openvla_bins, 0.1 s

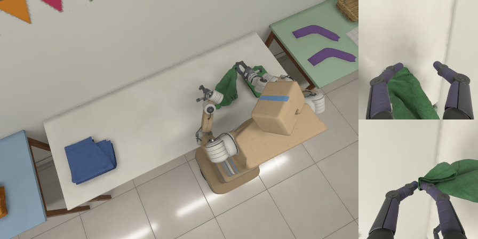R 366 -342 1328, -39 -65 65, 16 65 74, 0, tips 0 -7 147, 0 8 148. L 158 -170 1437, -21 -18 96, -38 -89 -25, 66, tips 0 41 146, 0 -41 147. Base. Camera 1512, -2 -33 -94

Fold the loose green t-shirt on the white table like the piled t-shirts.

128 122 116 136 124 129 0 128 128 128 128 128 128 128 128 128 128 128 128 133 128 128 128 128 128 128 128 128 128
